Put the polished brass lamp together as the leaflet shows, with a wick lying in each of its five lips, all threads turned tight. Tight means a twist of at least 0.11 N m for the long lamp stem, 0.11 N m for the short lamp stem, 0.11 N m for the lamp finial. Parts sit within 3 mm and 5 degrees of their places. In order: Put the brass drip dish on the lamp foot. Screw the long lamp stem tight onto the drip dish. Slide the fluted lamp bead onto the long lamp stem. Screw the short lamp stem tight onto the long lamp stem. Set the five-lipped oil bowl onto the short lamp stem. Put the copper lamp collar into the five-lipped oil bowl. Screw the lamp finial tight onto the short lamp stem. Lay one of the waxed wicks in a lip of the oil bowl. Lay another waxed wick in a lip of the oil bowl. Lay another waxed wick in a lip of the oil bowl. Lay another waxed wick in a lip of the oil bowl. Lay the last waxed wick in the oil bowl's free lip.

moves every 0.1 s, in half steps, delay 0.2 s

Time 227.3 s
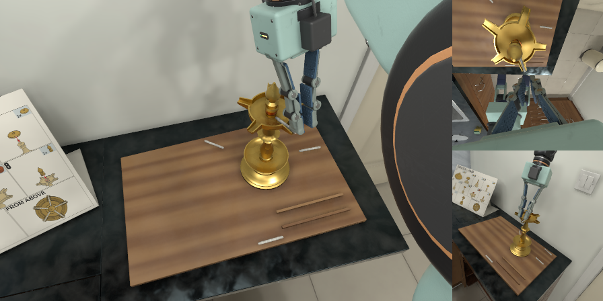C557 R528596329519594470584500554014e526519263

R560554568509462507500
R563564576511450509500
R559574574513446512500
R554584567512446514500
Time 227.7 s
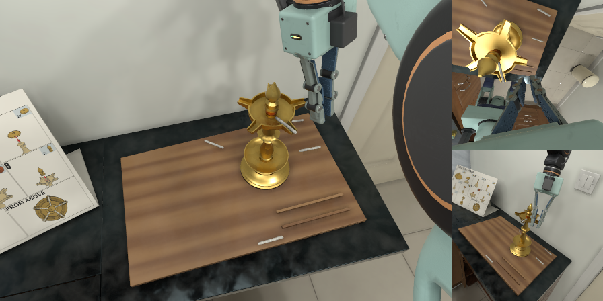C557 R540607342520596481567501575014e530523270

R547598558510444513500
R537606547508444515500
R522614531508444517500e549526524
R514614520506444517500e554528523
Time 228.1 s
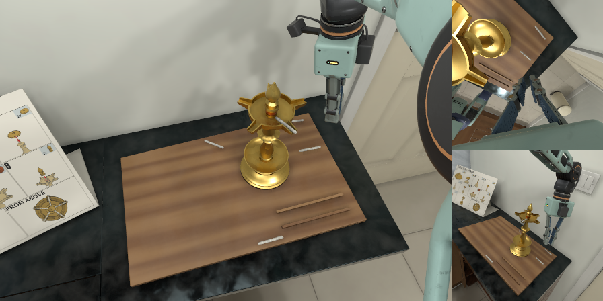C557 R551628355514599494531502595014e538529276

R505600509504448515500
R500584504502452514500
R498554502502464512500
R500530498501478508500
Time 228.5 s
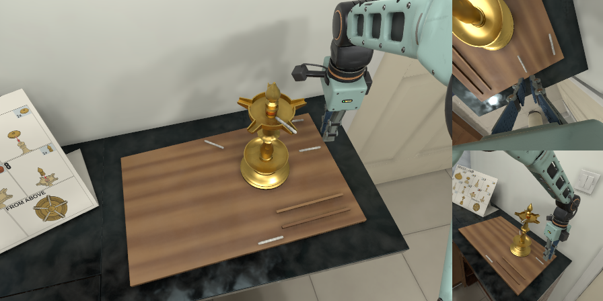C557 R553650357504600499491501600014e549536281

R500514498501490504500
hold
hold
hold
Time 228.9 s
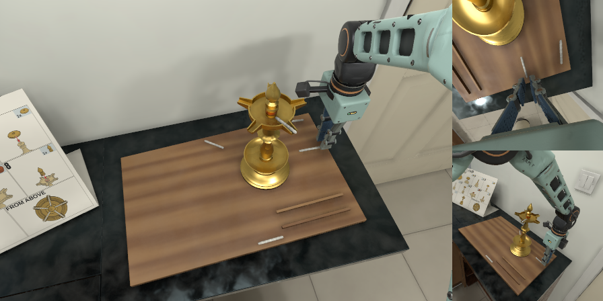C557 R553654357499600500481500598014e552538282

hold
R498512500500498500500
R498522500
R498524500
R500518500500498500500
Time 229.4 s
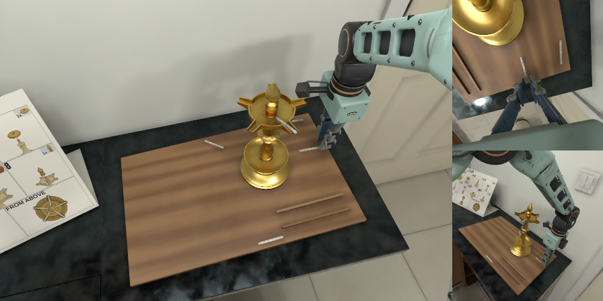C557 R552656357499600500480500598014e552539283

R500510500
hold
hold
R500504500500500500486
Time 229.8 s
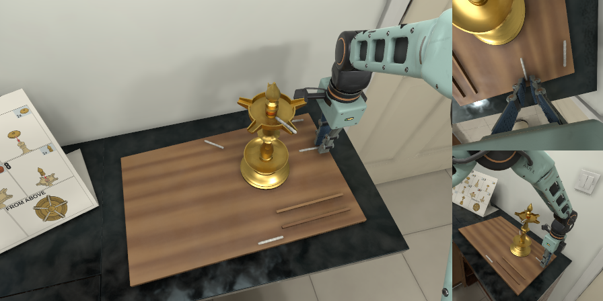C557 R552659357500600500479500598014e552540284

hold
hold
hold
hold
